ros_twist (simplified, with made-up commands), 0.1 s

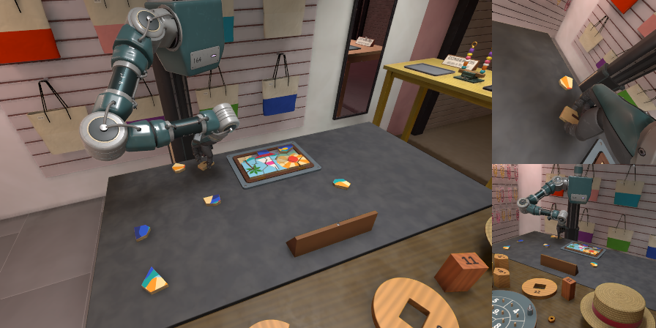R 206 -135 49, 0 -1 -100, -100 -5 0, 15, tips 15 26 125, 15 67 126, 7 44 69, -10 40 61, -21 40 55. Base. Camera 807 -601 562, -53 62 -58, 77 64 -3

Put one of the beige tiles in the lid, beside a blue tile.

twist: {linear: {x: 0.052, y: 0.134, z: 0.024}, angular: {x: -0.04, y: -0.01, z: -1.90}}
gripper: {position: 0.000}
thumb: {thumb_x: 0.000, thumb_y: 0.000, thumb_z: 0.000}
index: {index_x: 0.000, index_y: 0.000, index_z: 0.000}
middle: {middle_x: 0.000, middle_y: 0.000, middle_z: 0.000}
ring: {ring_x: 0.000, ring_y: 0.000, ring_z: 0.000}
little: {little_x: 0.000, little_y: 0.000, little_z: 0.000}
cmd_vel: {linear: {x: 0.000, y: 0.000}, angular: {z: 0.00}}
